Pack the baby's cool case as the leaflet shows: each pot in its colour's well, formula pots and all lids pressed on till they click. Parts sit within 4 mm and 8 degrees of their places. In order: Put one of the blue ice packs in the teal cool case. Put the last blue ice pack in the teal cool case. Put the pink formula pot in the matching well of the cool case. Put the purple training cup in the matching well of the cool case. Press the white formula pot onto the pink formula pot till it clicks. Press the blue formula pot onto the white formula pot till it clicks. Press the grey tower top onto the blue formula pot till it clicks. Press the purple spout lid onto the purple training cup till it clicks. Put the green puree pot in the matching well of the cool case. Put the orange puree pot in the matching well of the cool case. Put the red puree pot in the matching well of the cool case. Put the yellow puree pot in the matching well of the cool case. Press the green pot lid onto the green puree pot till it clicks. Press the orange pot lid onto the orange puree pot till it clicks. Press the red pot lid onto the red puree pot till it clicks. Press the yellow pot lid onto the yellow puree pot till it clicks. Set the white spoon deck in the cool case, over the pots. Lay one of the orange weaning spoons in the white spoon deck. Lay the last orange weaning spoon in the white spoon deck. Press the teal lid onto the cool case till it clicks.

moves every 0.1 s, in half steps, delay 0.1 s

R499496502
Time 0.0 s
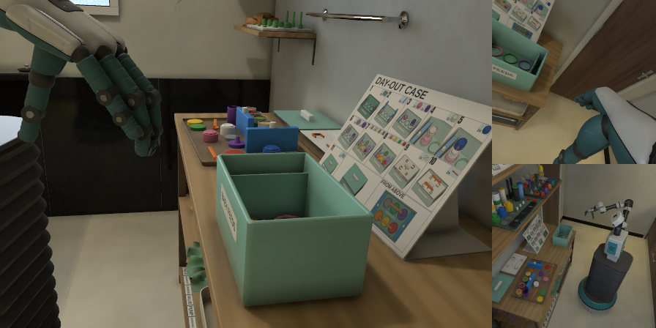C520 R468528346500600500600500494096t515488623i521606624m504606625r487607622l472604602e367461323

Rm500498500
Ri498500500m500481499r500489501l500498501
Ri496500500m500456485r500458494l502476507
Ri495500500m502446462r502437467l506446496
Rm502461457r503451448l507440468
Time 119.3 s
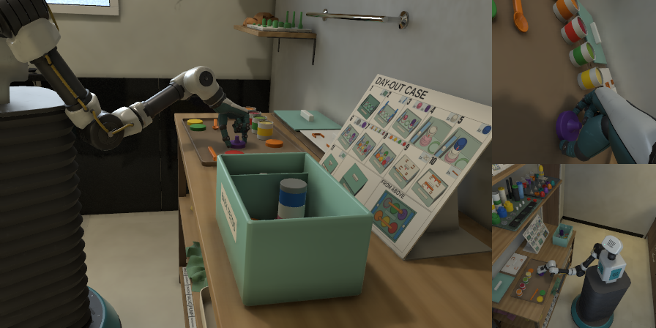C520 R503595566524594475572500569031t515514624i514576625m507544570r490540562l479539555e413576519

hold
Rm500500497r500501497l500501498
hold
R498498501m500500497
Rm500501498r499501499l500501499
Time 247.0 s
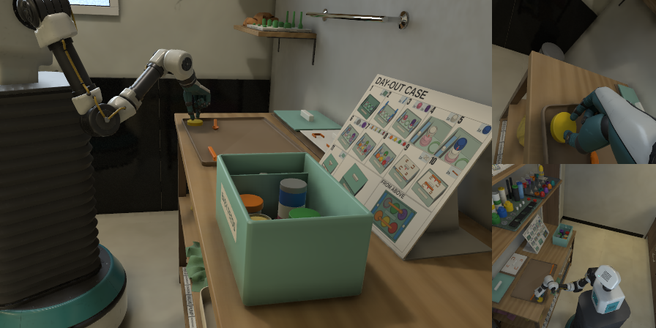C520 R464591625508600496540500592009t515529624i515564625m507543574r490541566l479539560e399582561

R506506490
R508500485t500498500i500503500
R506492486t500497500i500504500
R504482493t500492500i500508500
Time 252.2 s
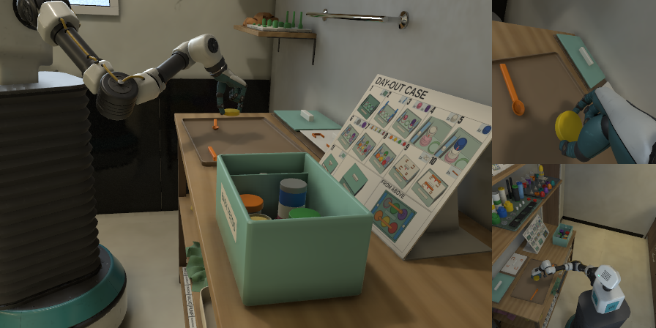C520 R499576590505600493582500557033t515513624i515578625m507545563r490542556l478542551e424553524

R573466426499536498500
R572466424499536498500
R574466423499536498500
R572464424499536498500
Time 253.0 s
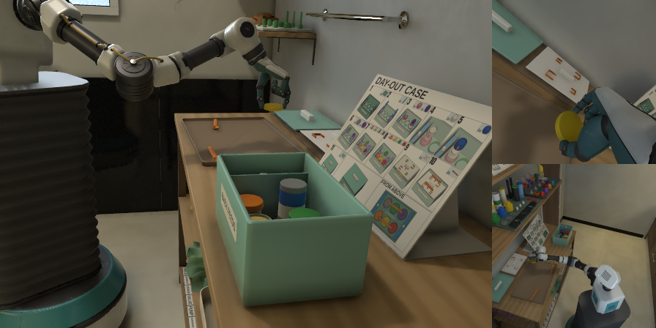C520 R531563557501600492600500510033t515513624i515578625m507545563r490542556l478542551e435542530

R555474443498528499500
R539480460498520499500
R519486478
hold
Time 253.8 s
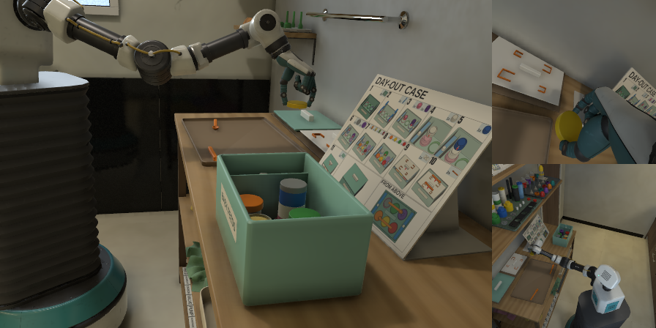C520 R544558544499600491599500488033t515513624i515578625m507545563r490542556l478542551e444535545

B500498497
B500493486
B500485472
B500477457
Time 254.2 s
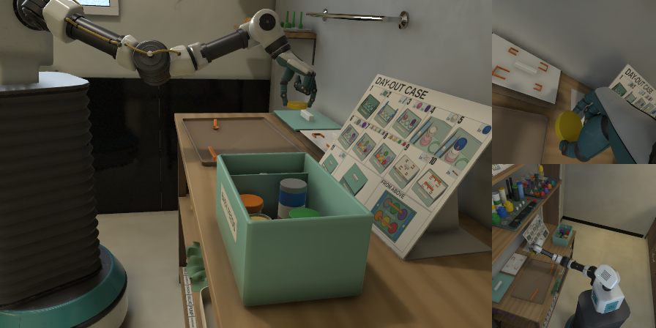C520 R543557537499600491599500486033t515513624i515578625m507545563r490542556l478542551e444536543

B499471445
B499466435
B499462429
B498460425
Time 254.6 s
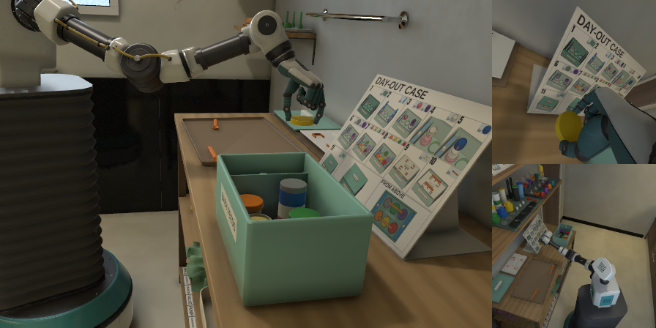C520 R541558492497600492595500470033t515513624i515578625m507545563r490542556l478542551e443535517

B498461425
B498463428
B499466435
B499472447
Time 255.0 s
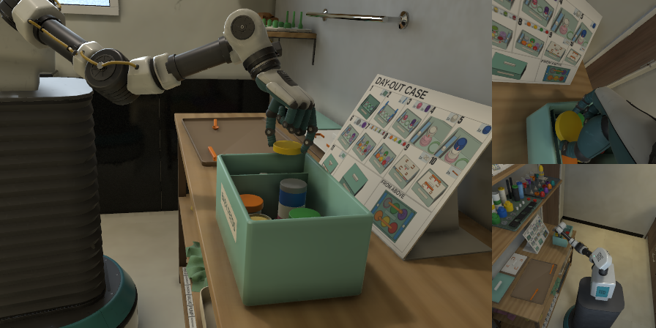C520 R525558437496600492587500450033t515513624i515578625m507545563r490542556l478542551e435535482

B500479460
Rt500518498r500501500 B500486474
B500494488
hold
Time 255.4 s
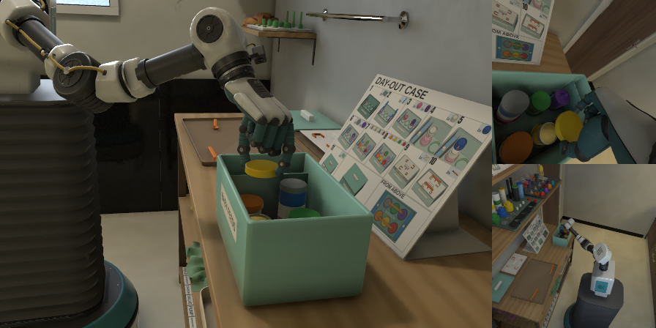C520 R513558412495600493581500441033t515513624i515578625m507545563r490542556l478542551e427536463

hold
hold
hold
hold
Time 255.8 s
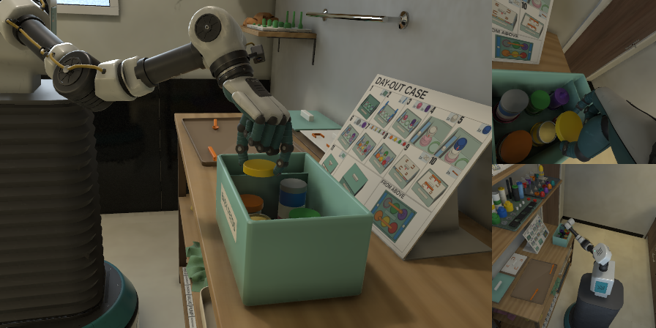C520 R513558412495600493581500441033t514513624i515578625m507545563r490543556l478542551e427536462

hold
hold
hold
hold
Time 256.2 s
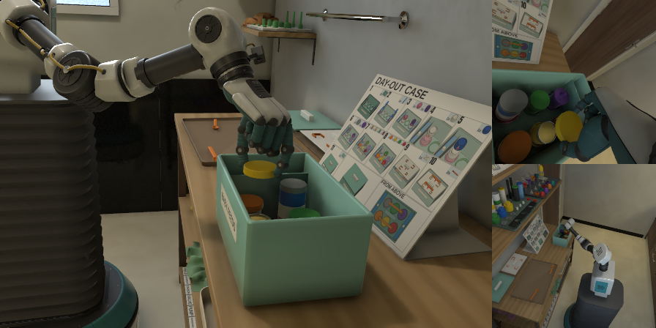C520 R513558412495600493581500441033t514513624i515578625m507545563r490543556l478542551e427535462

hold
R493522504499500496500
R491548505497500490500
R488572503497502488500
R492574502495502489500
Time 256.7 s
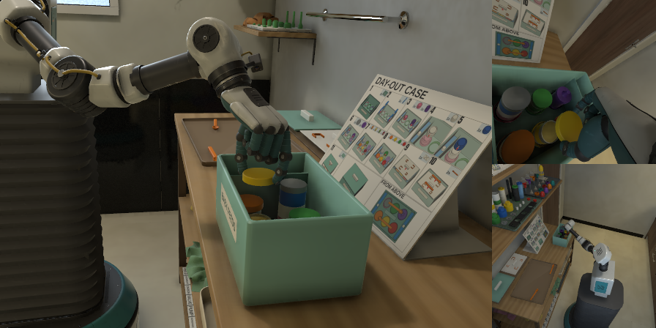C520 R513563413498600492581497441033t514513624i515578625m507545563r490543556l478542551e423539460

R495564504495500491500
R497548505
R497526503497500497500
R497512503
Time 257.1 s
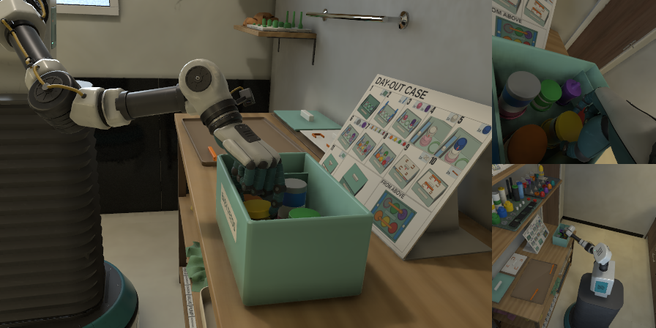C520 R513577412503599489580491441033t514513624i515578625m507545563r490543556l478542551e416546458

R496502501
R498500501
R499500498
R501498498t502519498
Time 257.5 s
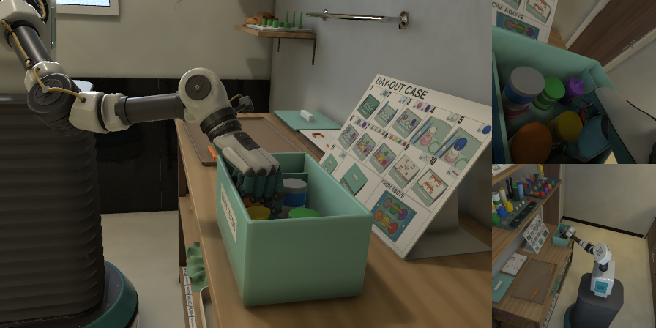C520 R513579412504599488580490441033t514513624i515578625m507545563r490543556l478542551e415547459

R502496499
R500496500
R500498500503500503500
R500500500507500509500
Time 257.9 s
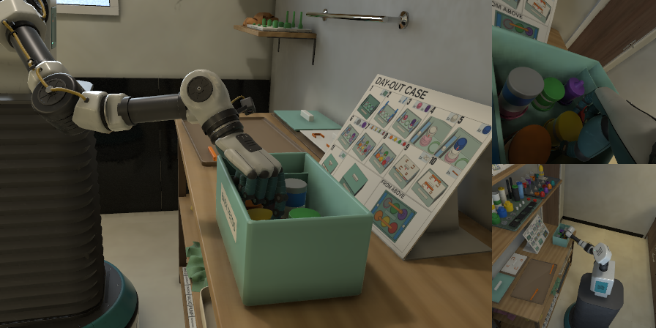C520 R513580412504599488580490441033t514513625i515578625m507545563r490543556l478542551e416547460

R498500501510500512500
R497498503507500511500
R495496504504500507500
hold
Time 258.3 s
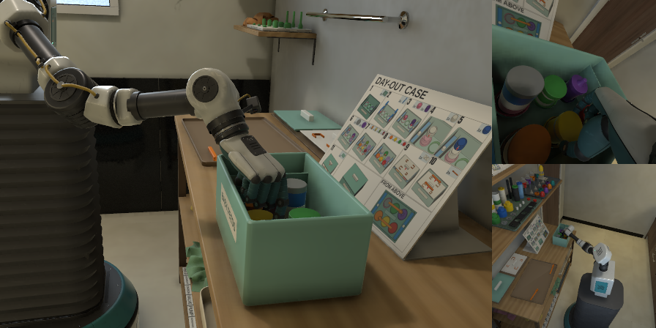C520 R514581412497600494580499440033t514513625i515578625m507545563r490543556l478542551e422544463

hold
hold
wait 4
R494504502t503528494i503473493
R494512502t504537490i505464489
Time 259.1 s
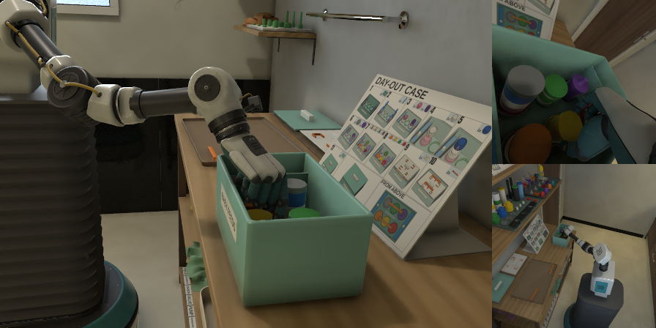C520 R513581412496600494580500441033t514513625i515578625m507545563r490543556l478542551e423543463

R496518501t504538489
R497524503t504539489i505462488
R497522503
hold
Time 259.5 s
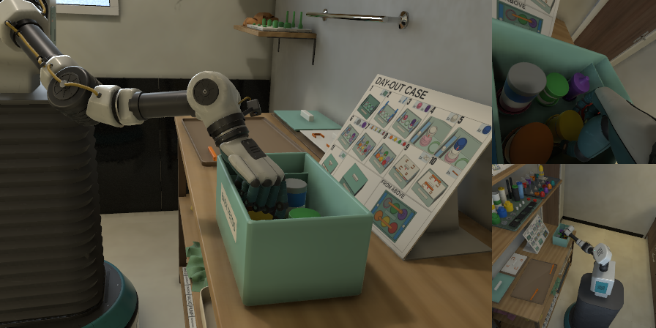C520 R513582412496600494580499441031t514514624i516578625m507545563r490543556l478542551e423544464

hold
R496506501
R496496501t504529494i503471493
R497496503t501510499i501490499
Rt499499500i500501500
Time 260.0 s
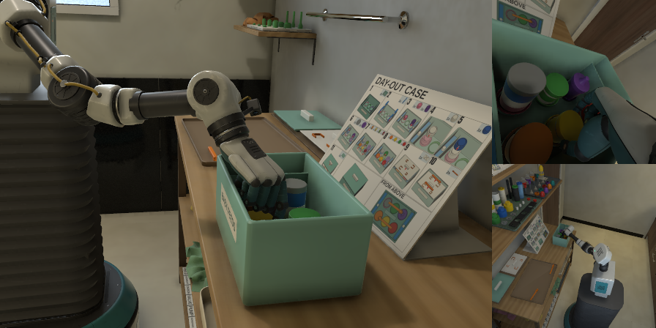C520 R513582412496600494580500441032t515514624i516578625m507545563r490543556l478542551e423544464

Rt499497500i500503500
Rt500496500i500504500
Rt500493500i500508500m500499505r500499502l500499501
Rt500496500m500500506r500498506l501498505
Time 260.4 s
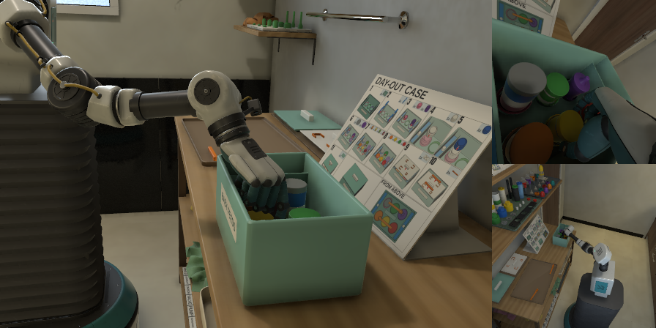C520 R513582412495600494580500441037t514511624i516581625m507545563r490543556l478542551e423544464

Ri499502500m500500506r500500505l500499504
R496494501t501501500m500500506r500499503l500499503
Rr500500502l500500502
Rt500501500m499500503r500500502
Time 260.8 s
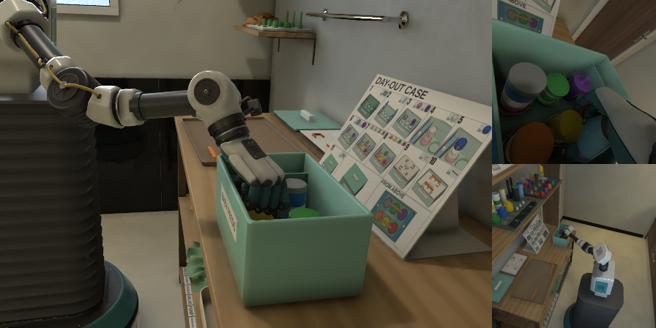C520 R513582412496600494580500441043t515507624i515586625m507544571r490541561l478540556e423544464

Rr500500502l501500502
Rm500500501r500500502
R496492501r500500502l500500502
R496470501r500500502
R497446503r500499501
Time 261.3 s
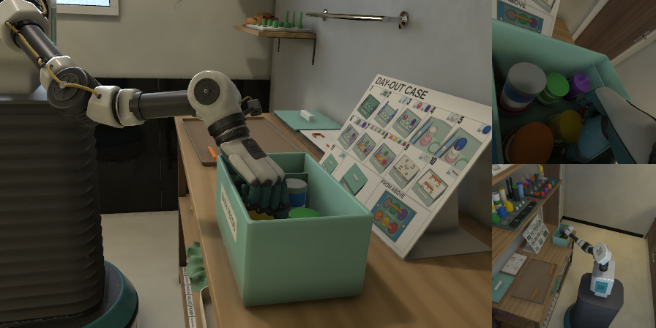C520 R513582412496600494580500441042t515507624i515586625m506544574r490541565l479539558e423544463

R497422503r500499501
R496414501
R496408501
R495416504l501499500
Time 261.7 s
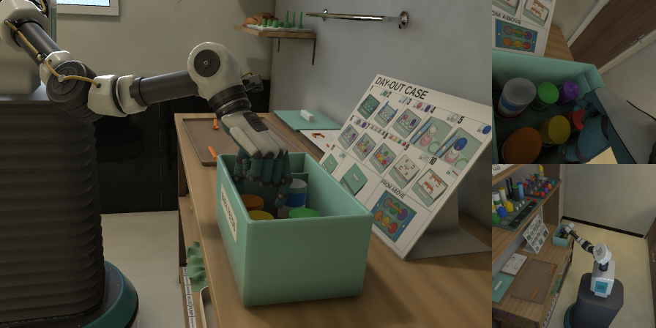C520 R513568412496600494580500440042t515507624i515586625m506544574r490540566l478540559e424540462

R497428503
R496448501
R496472501
hold
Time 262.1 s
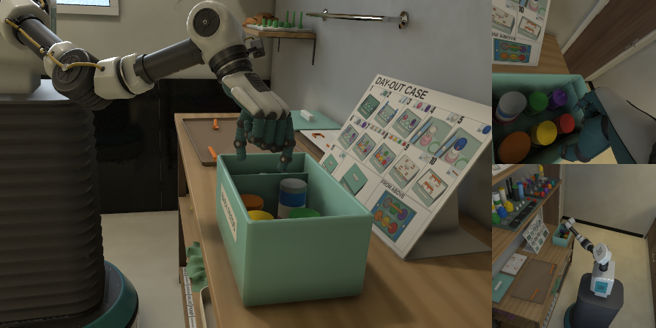C520 R513554412496600494580500441042t515507624i515586625m506544574r490540566l479539559e427534462

hold
hold
Rt500498500i501503500m500500504
Rt500492501i504510501m499505523
Rt500485500i505513501m498528544
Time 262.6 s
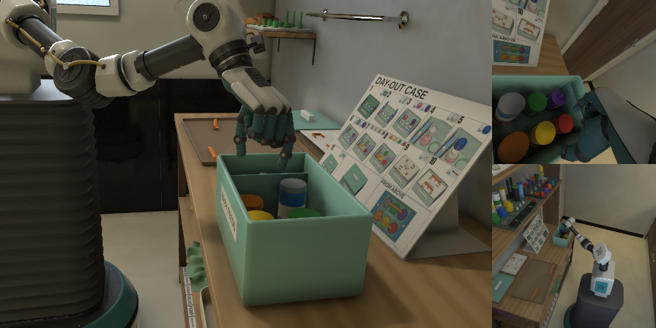C520 R513553412496600494580500441043t515507624i515587625m506544575r490540566l479539559e428534462

Rt500484498i506515498m498551542
Rt500489498i506509498m500549524
Rm503535506
Rm502517501
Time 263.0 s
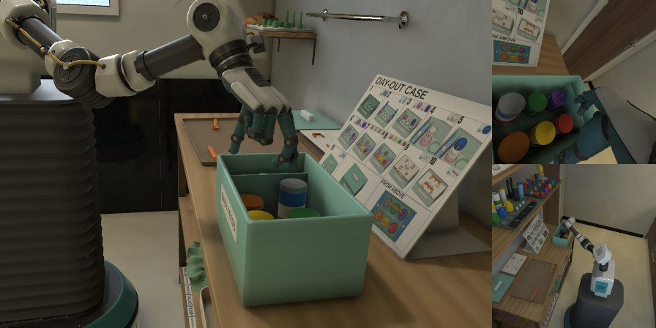C520 R513553412496600494580500441092t515490624i522604625m504589625r490540566l479539559e428534462

Rm501508500
R496496507t500505501i500495501m500496500
R493496529502498499500t500509503i499495502m500497500
R488496555t500517503i499491502m500493500r500500498l500501498
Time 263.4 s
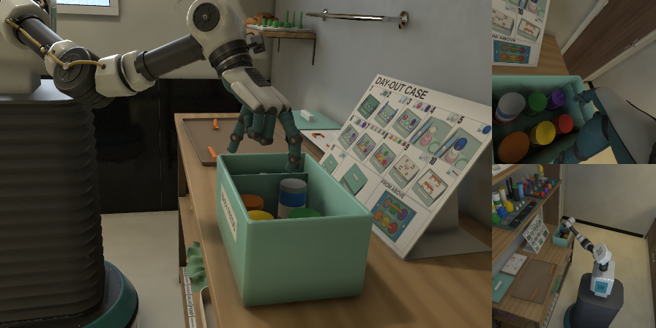C520 R513553412496600494580500441096t515489623i524604625m506605626r490540566l479539559e427534462

R484494577503498497500t500506500i500495500m500492500r500501500l500500501
R482494592503498497500t500506499i500491499m500489500l500500501
R482496598504498499500t500505499i500492499m500488500r500500501
R483498598504498499500t500509500i500490500m500488500
